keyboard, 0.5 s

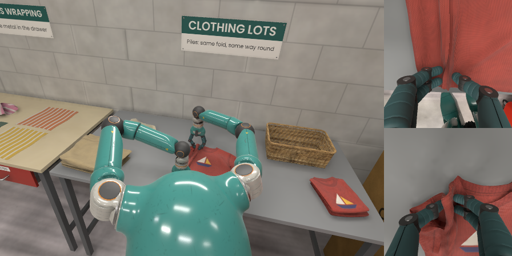R 64 810 1113, 1 100 0, 97 -1 -23, 14, tips 0 -14 145, 12 17 146, -12 17 147. L -19 810 765, 0 100 0, 97 0 -23, 16, tips 0 16 145, 12 -17 146, -12 -18 146. Base. Camera 828, 2 52 85, 100 -4 0

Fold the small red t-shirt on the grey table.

R> f1 x14 thumb 0 7 0 index 0 -6 0 middle 0 -7 0 L> x12 thumb 0 -6 0 index 0 5 0 middle 0 4 1
